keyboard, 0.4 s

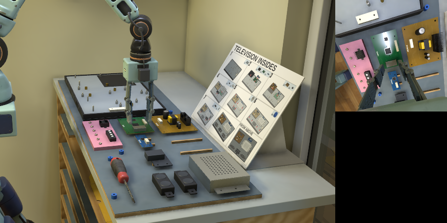R -64 572 1483, 0 100 0, 95 0 31, 48. Base. Camera 644, 1 35 94, 100 -4 0

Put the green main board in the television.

> d1 f14
